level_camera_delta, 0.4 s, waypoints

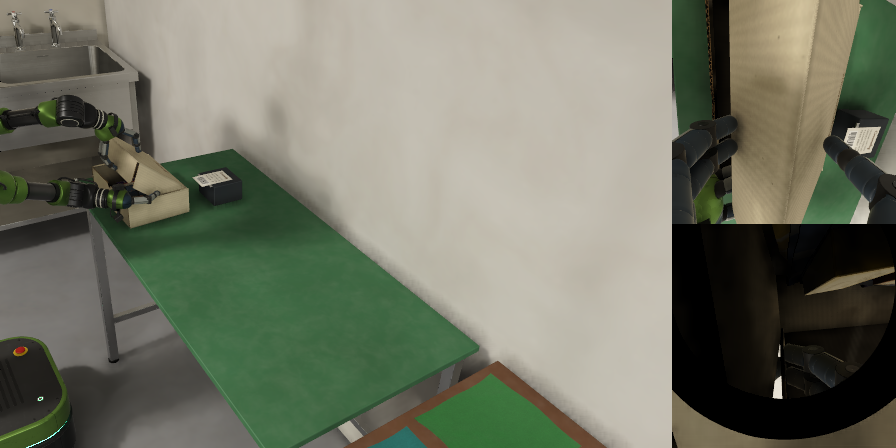R -497 972 1705, 77 10 63, -64 0 77, 0, tips 0 -7 145, 12 7 146, -12 6 146. L -601 890 1782, 29 93 24, 71 -38 60, 77, tips 0 44 145, 12 -49 147, -12 -49 147. Base. Camera 1071, 4 52 85, 100 -9 0

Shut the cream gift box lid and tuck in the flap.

R499502499501500498500t500526484i500481490m500479489 L498501498500500500478t500493500i500507500m500508500 B500500500
